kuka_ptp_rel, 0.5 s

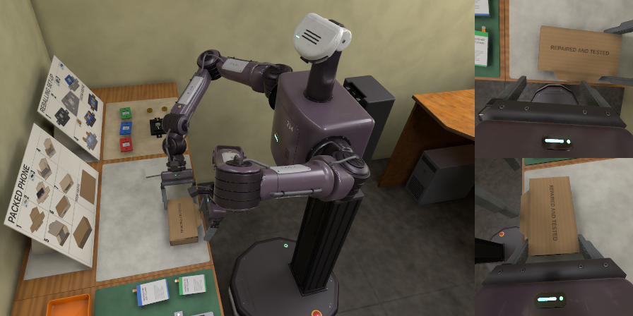R joints 78 57 -103 107 -37 12 -128, 448 -93 24, 5 64 -76, 100 -8 0, 91. L joints 108 12 -120 123 -63 -18 13, 385 29 55, 33 -2 -94, -7 -100 0, 110. Torso joints 716. Base. Camera 520 741 1006, -23 -70 -67, -96 27 5

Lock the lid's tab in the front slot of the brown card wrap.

R: PTP_REL {A1 0.17, A2 0.10, A3 0.09, A4 0.16, A5 -0.18, A6 0.05, A7 0.13}
R: GRIP(81.9)
L: PTP_REL {A1 -1.21, A2 -0.19, A3 -2.63, A4 -2.26, A5 3.15, A6 -0.03, A7 -3.05}
SET_torso({t1 -1.7})
